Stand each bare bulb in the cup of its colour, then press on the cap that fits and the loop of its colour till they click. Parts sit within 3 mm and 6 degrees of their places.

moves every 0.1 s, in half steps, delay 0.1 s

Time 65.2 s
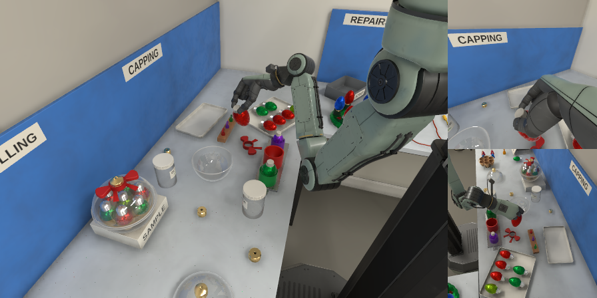C540 R514629462444578472453498588011t520535648i522577650m508554576r486552568e570641389

R591504438478500531500
R591510438479500533500
R588514440481498532500
R583518443482498529500
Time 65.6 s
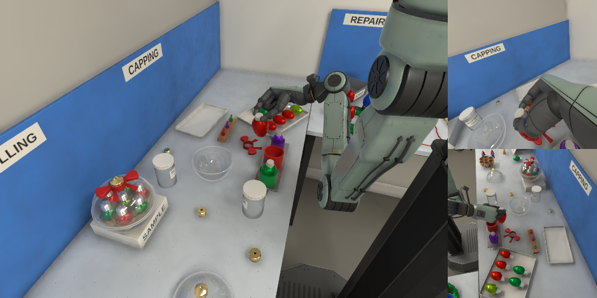C540 R533629448427558463453499588011t520535648i522577650m508554576r486552568e580646374

R568522454483500523500
R547524469488498516500
R525518483494498510500
hold
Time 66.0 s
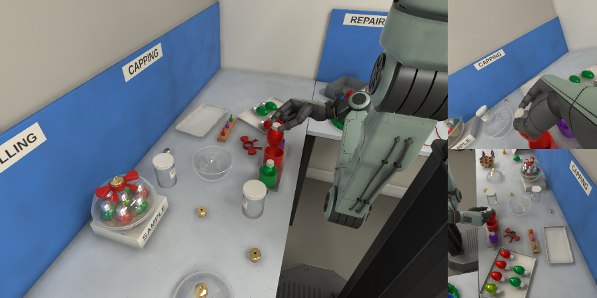C540 R546633439420542458453499589011t520535648i522577650m508554576r486552568e582648364

hold
R500500500
hold
hold
R500514500499500498500
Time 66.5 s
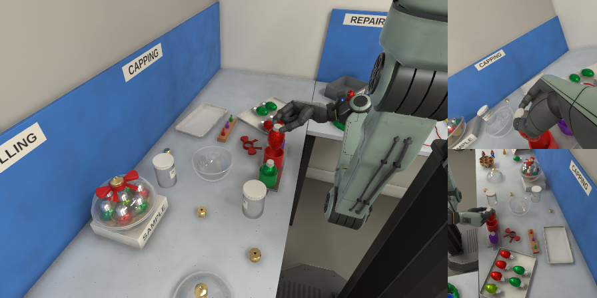C540 R547633439419541458453499588011t520535648i522577650m508554576r486552568e582648363

R500528500
R498542501
R498552501499500498500
R499552498
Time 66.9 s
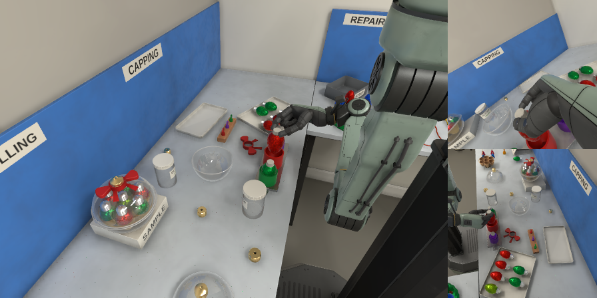C540 R546639439420541457453500588011t520535648i522577650m508554576r486552568e581648362

R500546500
R500534500t502509498i500490497
R500520500
R500510500
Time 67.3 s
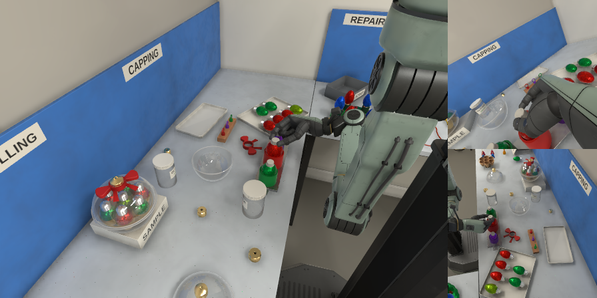C540 R546649439420541457453501588011t520535648i521577650m508554576r486552568e580649359

hold
hold
Rt501507498i501493498
Rt500502499i500498499
Rt500499500i500501500
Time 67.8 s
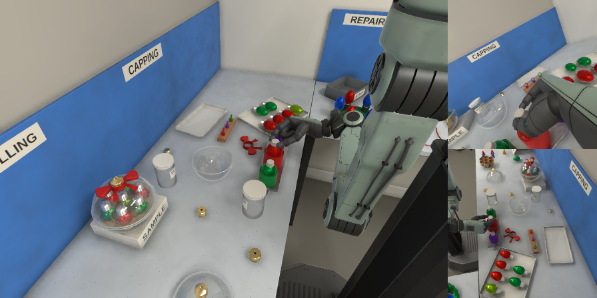C540 R546650439420542457453501588011t521535649i521576650m508554576r486552568e580649359

hold
Rt500499500i500501500
Rt500499500i500501500
Rt500497500i500503500
Rt499494500i499507500m500499504r500499503
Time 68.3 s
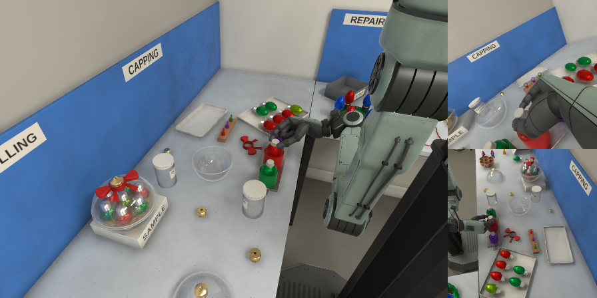C540 R546650439420542457453501588014t521533649i521578650m508554576r486552568e580649359

Rt499494500i499507500m500499507r500498507
Rm500501508r500497508
Rm500500507r500498508
Rm500500507r500499505
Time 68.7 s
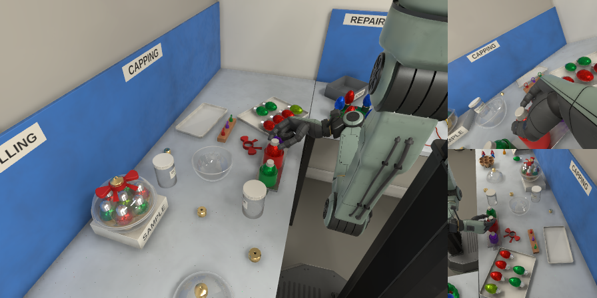C540 R546650439420542457453501588023t520527649i520586650m508553582r487549574e580649359

R500496500m500499505r500500503
R500482500m500500503r500500502
R497462499m500500502
R481440504506494494500
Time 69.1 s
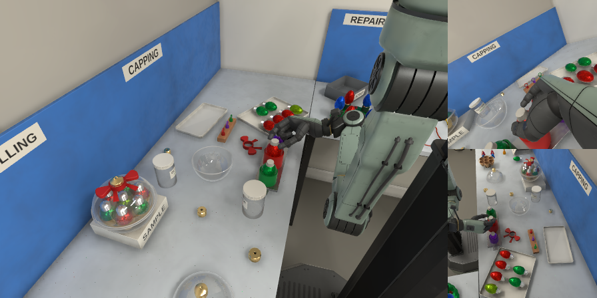C540 R546649439420542457453501588024t520526649i520586650m508552588r487548579e580649359

R461428509515488489500
R434434513520484486500
R412448516521484484500
R401462520521484484500
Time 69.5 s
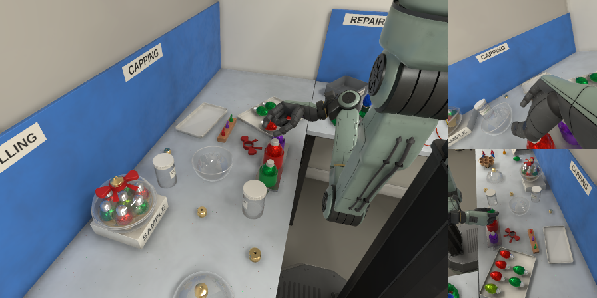C540 R538635440427552456446496584024t520526649i520586650m508552589r487548580e581648367

R396470520522482485500
R395478519522482485500
R396486520522484485500
R394492520523484484500
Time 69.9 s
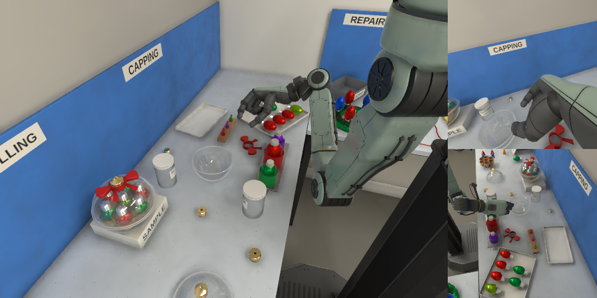C540 R516629444441568456434491575024t520526649i520586650m508552590r487548580e575645379

R394498520523484484500
R394502520523484484500
R394506520523484484500
R394512520523484484500
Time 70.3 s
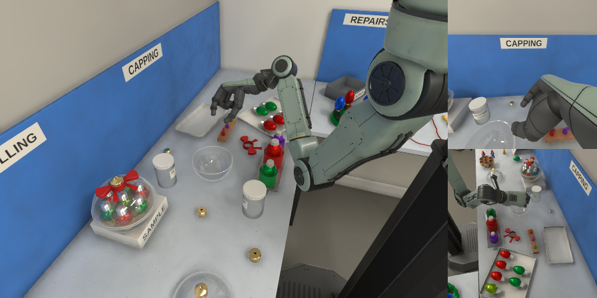C540 R493628449456581461423489563024t520526649i520586650m508552590r487548580e564640390

R394520517523484484500
R396526516523484484500
R399532517523484484500
R403540516523484484500
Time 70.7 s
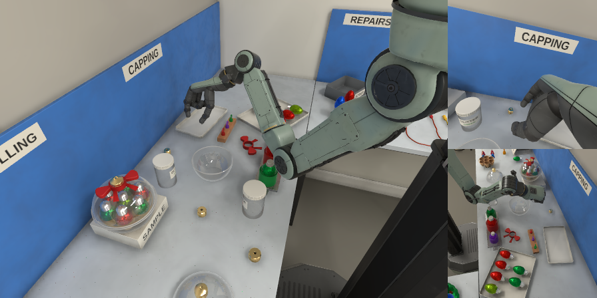C540 R470632453472592471414489550024t520526649i520586650m508552590r487548580e549633396

R408550516523484484500
R414564515523484484500
R424574512523484484500
R444582507523484484500
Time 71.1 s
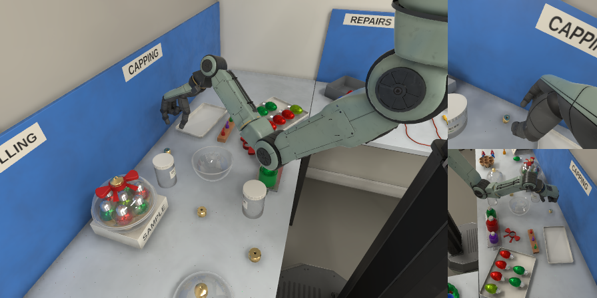C540 R450643457487598484407494536024t520526649i520586650m508552590r487548580e536626399

R461582504520486486500
R480568502516490491500
R494548501512494493500
R502526499507496496500
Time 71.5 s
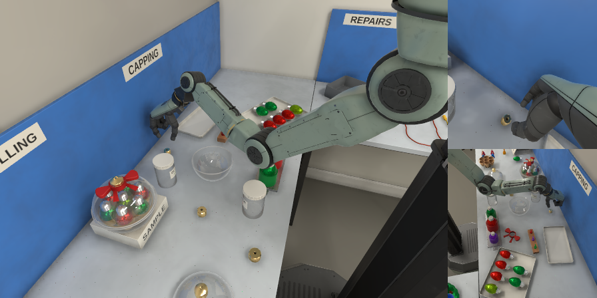C540 R441659458499600497403499526024t520526649i520586650m508552590r487548580e529624397

R502508499
hold
hold
hold
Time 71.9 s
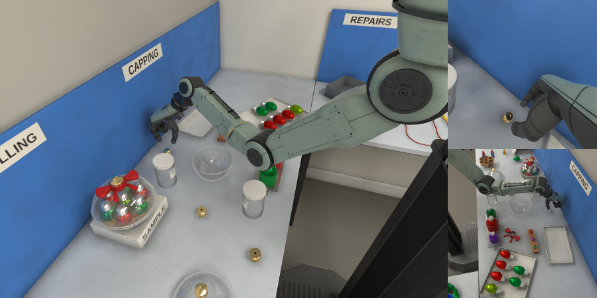C540 R441663458500600500403500524024t520526649i520586650m508552590r487548580e529624396

hold
R501514497
R501528495
R499536491
R498536489
